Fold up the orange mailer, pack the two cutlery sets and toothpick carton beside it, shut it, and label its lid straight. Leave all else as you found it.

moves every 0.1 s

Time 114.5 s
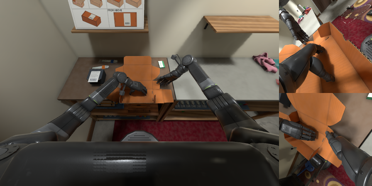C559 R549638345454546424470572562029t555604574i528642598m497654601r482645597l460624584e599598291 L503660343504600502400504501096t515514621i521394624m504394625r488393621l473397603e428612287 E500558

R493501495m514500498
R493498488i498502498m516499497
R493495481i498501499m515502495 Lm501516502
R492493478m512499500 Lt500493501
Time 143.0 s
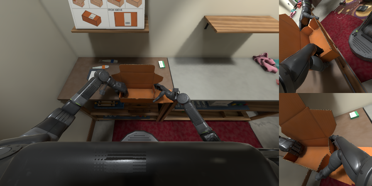C559 R530652341412547498500505600096t515473614i521622614m504621616r487618615l472613596e596624243 L471659340491600500400491503005t515462624i521442625m504441624r488441621l473443609e412610279 E500558

L502502500500500505500t502489496
L502502499500500505500
L502502499500500505500r500501500
L502502499500499504500
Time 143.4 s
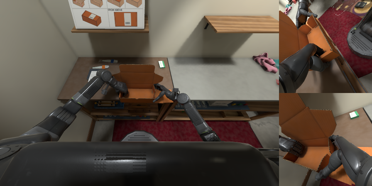C559 R530652341412547498500505600096t515473614i521622614m504621616r487618615l472613596e596624243 L471659340484599500401484503006t515463624i521443625m504442624r488442621l473443609e413610280 E500558

L501502499500500503500
L501502499
hold
hold
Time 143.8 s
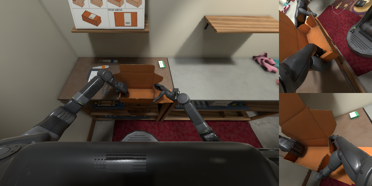C559 R530652341412547498500505600096t515473614i521622614m504621616r487618615l472613596e596624243 L471659340483598500402483503006t515463624i521443625m504442624r488442621l473443609e414610281 E500558

Rt501500500 L500501499500500497500t501494498i500502499m501500500
Rt501500500i500500501r500500501 L500499500500500493500t500499500i500500501m500499500
Rt500499499i500501499m500501499r500501499l500501499 L500498500500500492500t500501500i500499500r500499500l500499500
Rt500499500 L500498500500500492500
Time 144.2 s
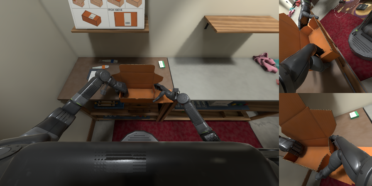C559 R530652341412547498500505600096t515474614i521623613m504622615r487619615l472612597e596624243 L472658340491600500400491503009t515466624i521442625m504441624r488442621l473442609e413610279 E500558

Rt500498499m500501499r500501499 L500497500500500492500i500499499m500499500r500498500l500498500
R501499500t500496498i500502499m500502499r500502499l500503498 L500492500500499492500r500499500l500499500
R509499501t500492493i500507494m500507494r501507494l499508492 L502475500500497495500t500504499i500494500m500494500r500493500l500493500
R518499501i500508493m500508494r501512489l498511490 L504457499500495498500t500503500i500496501m500496501r500496500
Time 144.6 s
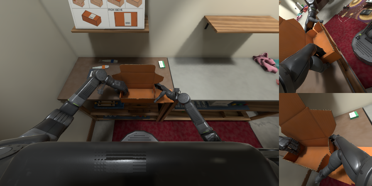C559 R532652341412547497500505600096t515466609i521627609m504627611r487624611l472617592e597623243 L473652340500600500400500500015t515468624i521439624m504437624r488437621l473437609e411610277 E500558

R522498500i500505495r500509491 L509451499500493500500t500509500i500491501m500491501r500492500l500492500
R521498497t500498498i500501499m500502498r500505496l498505494 L517457499500491500500t500504501i500496501m500495501r500496500l500495500
R516500494501497500500r500501500l499503497 L532473499500488500500t500509500i500492500m500491501r500492500l500491500
R512501491503494500500 L544489499500487500500t500502500i500497500m500497500r500498500l500496500
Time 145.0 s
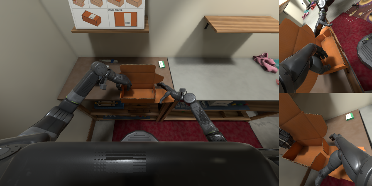C559 R540651340412547495497504600096t515463606i521630607m504630608r488631604l469625584e600622242 L482637340500600500401500486032t515477624i521431625m504429625r488430621l473428609e412608280 E500558

R509502488504493500500l500501499 L541510499499488500500t500506500i500493500m500493500r500494500l500493500
R508502486503493501500 L528526499500490500500t500502500i500498500m500498500r500498500l500498500
R506502486503492501500 L513541498500493500500t500507500i500493500m500493500r500493500l500493500
R505502486504492500500 L504548499501495499500t500502500i500498500m500498500r500498500l500498500
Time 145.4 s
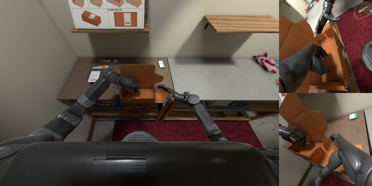C559 R543652334412547488486499599096t514463606i521630607m504630608r488631605l469625583e601621240 L492649340499600499404499473043t515481624i521424625m504423625r487424621l473422610e419614279 E500558

R504502487504492500500 L499542499t500507500i500493500m500494500r500493500l500493500
R502502488503493500500 L499530500t501511500i500490500m500490500r500489500l500490500
R494502491502495500500 L499522500500500500500t501515500i500485500m500485500r500485500l500489499
R485501494 L499518500t500516500i500485500m500485500r500485500l500490497
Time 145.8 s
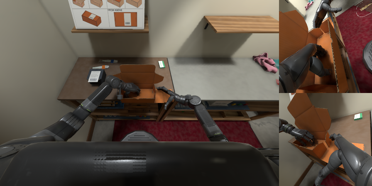C559 R542654330413547483478495597096t514463606i521630607m504630608r488631605l469625583e601621239 L493660341500600500404501472066t516492624i521411626m504411625r487410622l473410609e421617276 E500558

R478501495 L497518498t500515500m500489500l500492497
R475500497 Lt499515499m500491500
R474500502 Lt500515498m500493500
R473500508i501499501 Lt500516498
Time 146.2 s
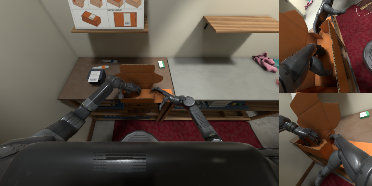C559 R532654329413547483478495597096t515463606i520630606m504630608r488631605l469625583e598623239 L493660341499600501404500471076t515495625i521404626m504404625r487403622l472403606e422617277 E500558

R477500514 Lt500517498m500493501
R481500517 Lt500518497
R488499513 Lt499519496
Lt500502500m500502502
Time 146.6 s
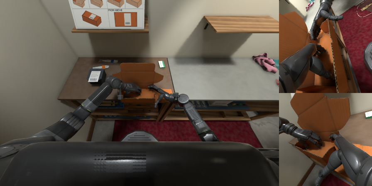C559 R526654334413547483478495597096t515463606i521629607m503629609r488631605l469625583e594624245 L493660341502600502404502471094t515509624i521403625m504398624r487403622l472403606e422617276 E500558

Lt500486503i500507501m500507501
Rm501502499 Lt501473503i500513501m500510501
Lt501459501i499520501m500514501
Rm501503499 Lt502459501
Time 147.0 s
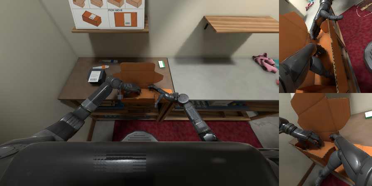C559 R526654334413547483478495597096t515463606i521629607m504629609r488631605l469625583e594624245 L493660341501600501404501471081t515503625i521408626m504405625r487403622l472403606e421617277 E500558

Lt502463500
Rm501503499 Lt501473500i500510501
Rm501503498 Lt501483500i500505501m500500501
Lt501489500i500502500m500498500
Lt501494500i501499500m500496500
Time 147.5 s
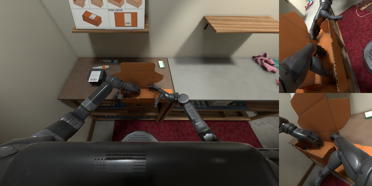C559 R527654334413547483478495597096t515463606i521629607m504630609r488631605l469625583e594624245 L493659342500600501404501471073t515498626i520410626m504411625r487403622l472403606e422617277 E500558

Lt501496500i501498500
Lt500498500i500497500m500496500
R502500501m501504498 Lt500499500i500496500m500497500
R514500492m501504497 Lt500499500i500495499
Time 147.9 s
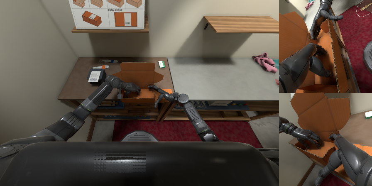C559 R527654334413547483478495597096t515463606i521629607m504630609r488631605l469625583e594624245 L493660341501600501404501471076t515500625i521411626m504406625r487403622l472403606e422617277 E500558

R528500483 Lt500501500i500494499m500498500
R539498485
R542495493m499498501
R542487500m499497502 Lt500501500
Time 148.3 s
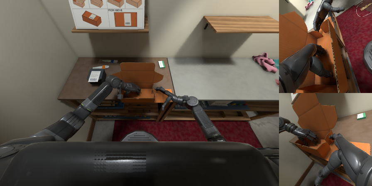C559 R541653328413547484478494597096t515463606i521629607m505633606r488631605l469625583e601621238 L493660342501600501404501471077t515500625i520411626m504405625r487403622l472403606e422617277 E500558

R537478503 Li501493500
R532465505e526482500
R525460505e526481501
R514472504
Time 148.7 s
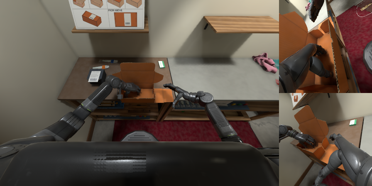C559 R555640329414548483478495597096t515463606i521629607m504631608r488631605l469625583e611614238 L493660341501600501404501471077t515500625i521412626m504404625r487403622l472403606e421617277 E500558

R504489503 Lt500501500
hold
R499500502
hold
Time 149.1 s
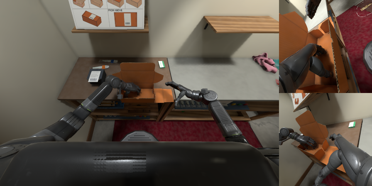C559 R556637329413547483478495597096t515463606i521629607m504631608r488631605l469625583e613613238 L493660341501600501404501471077t515500625i521412626m504404625r487403622l472403606e421617277 E500558

R492495504
R477485510
R472482519
R480490527
